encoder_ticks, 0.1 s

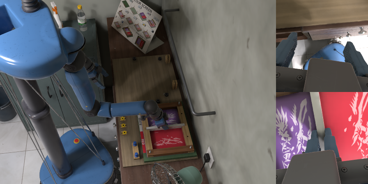R joints 41 1 102 4 -79 -11, 432 -497 60, 36 -21 -91, -50 -87 0, 13. L joints -45 -22 128 0 -71 0, 321 -24 107, 40 -40 -82, -71 -70 -1, 94. Torso joints 827. Base. Camera -273 -1168 1547, 38 51 -77, 80 -60 0
2513,2057,3209,2099,1151,1925,13,1535,1795,3502,2046,1240,2044,94,827,0,0,2048

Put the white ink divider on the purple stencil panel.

2513,2056,3203,2101,1158,1925,8,1536,1795,3502,2047,1240,2043,94,827,0,0,2048
